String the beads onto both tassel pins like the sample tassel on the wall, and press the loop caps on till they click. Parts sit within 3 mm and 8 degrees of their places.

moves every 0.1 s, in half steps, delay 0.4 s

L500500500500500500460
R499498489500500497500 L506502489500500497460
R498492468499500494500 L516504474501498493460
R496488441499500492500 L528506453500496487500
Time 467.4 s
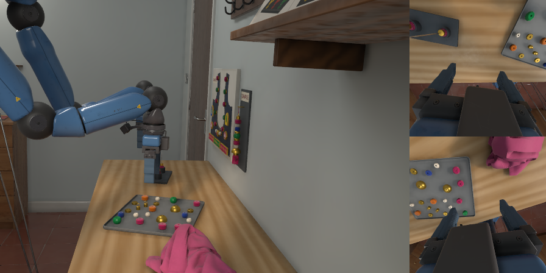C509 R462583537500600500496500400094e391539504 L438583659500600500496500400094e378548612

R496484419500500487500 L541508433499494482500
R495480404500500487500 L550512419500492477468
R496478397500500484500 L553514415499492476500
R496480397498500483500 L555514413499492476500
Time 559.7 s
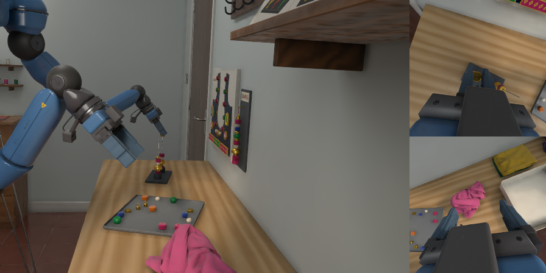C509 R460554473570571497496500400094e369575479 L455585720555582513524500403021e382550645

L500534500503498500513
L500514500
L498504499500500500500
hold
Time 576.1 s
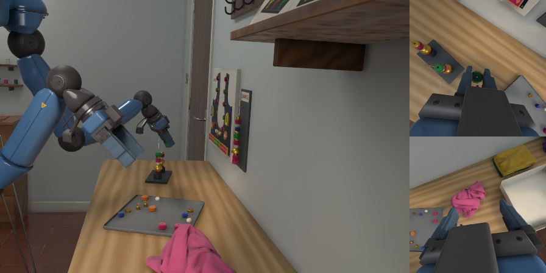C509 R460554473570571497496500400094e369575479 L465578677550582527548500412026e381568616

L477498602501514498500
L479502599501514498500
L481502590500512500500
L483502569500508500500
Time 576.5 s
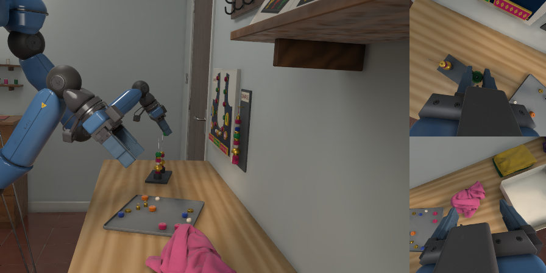C509 R460554473570571497496500400094e369575479 L460573698553582520535500406026e383560631

L489502545500506500500
L495500522
hold
hold
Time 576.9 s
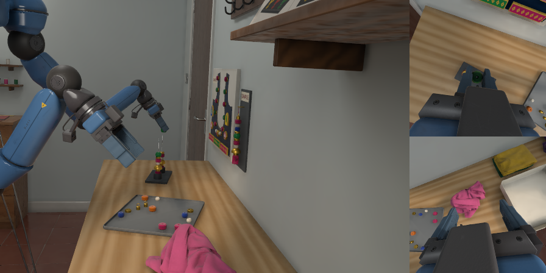C509 R460554473570571497496500400094e369575479 L456573716555582515527500404026e383550645

hold
hold
L498512499
L498524499
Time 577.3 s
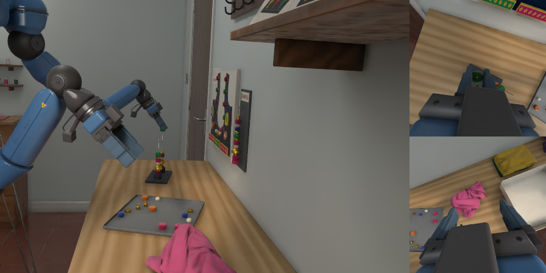C509 R460554473570571497496500400094e369575479 L455573721555582514525500403026e383548647

L500528500
L500526500
L500542500
L500562500
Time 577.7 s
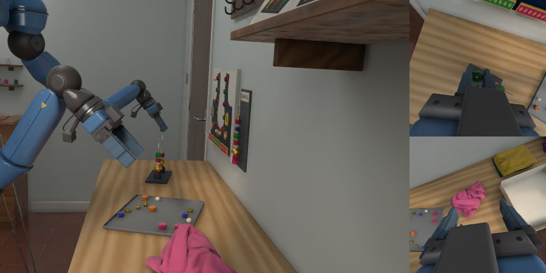C509 R460554473570571497496500400094e369575479 L455575720555582514525500403026e383549646

L498572499
L498570499
L499552502
L500532500502500501514
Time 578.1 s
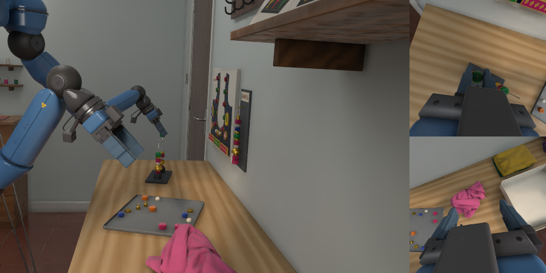C509 R460554473570571497496500400094e369575479 L455584720555582514525500403026e382551645

L498514499
hold
hold
hold
